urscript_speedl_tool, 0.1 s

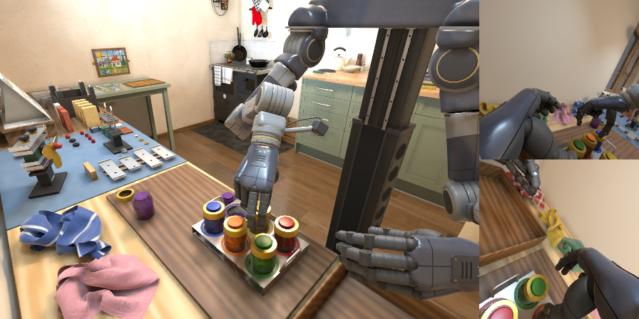R 47 344 410, -1 100 -1, -33 -1 -94, 58, tips 15 11 124, 23 85 126, 6 84 125, -10 40 65, -21 39 59. L 189 288 287, -60 38 71, 80 32 51, 76, tips 15 -1 124, 21 -93 126, 4 -92 125, -12 -92 121, -28 -94 108. Base. Camera 524, 0 47 88, 100 0 0

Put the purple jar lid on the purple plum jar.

speedl(in_tool([-0.096, -0.112, -0.126, -0.03, -0.02, 0.59]), a=5) # right
rq_move(129) # right
set_thumb([0.012, 0.105, -0.011]) # right
set_index([-0.005, -0.058, -0.010]) # right
set_middle([-0.001, -0.057, -0.012]) # right
set_ring([0.000, 0.003, -0.014]) # right
set_little([0.000, -0.001, -0.014]) # right
speedl(in_tool([0.000, 0.000, 0.000, 0.00, 0.00, 0.00]), a=5) # left
rq_move(51) # left
set_thumb([0.000, 0.000, 0.000]) # left
set_index([0.000, 0.000, 0.000]) # left
set_middle([0.000, 0.000, 0.000]) # left
set_ring([0.000, 0.000, 0.000]) # left
set_little([0.000, 0.000, 0.000]) # left
set_base([0.000, 0.000, 0.00])
